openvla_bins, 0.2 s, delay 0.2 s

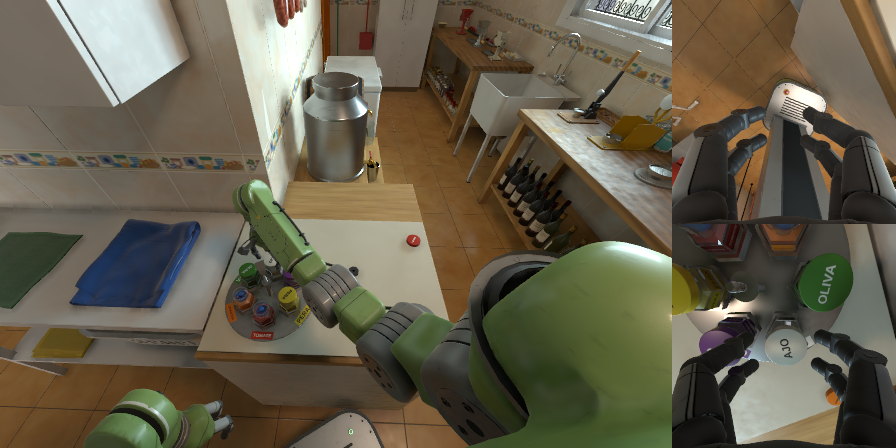R -203 108 806, 0 68 73, -85 -39 36, 67, tips 18 -41 147, 18 42 147, -18 41 147, -18 -39 146. L -263 439 513, 0 68 74, 67 -54 50, 40, tips 18 28 147, 18 -28 146, -18 -28 146, -18 28 147. Base. Camera 774, 0 -68 -74

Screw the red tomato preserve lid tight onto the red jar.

160 120 132 128 120 119 132 128 128 128 128 128 128 128 128 128 128 128 128 128 128 128 128 128 128 80 128 128 128 128 128 128 128 128 128 128 128 128 128 128 128
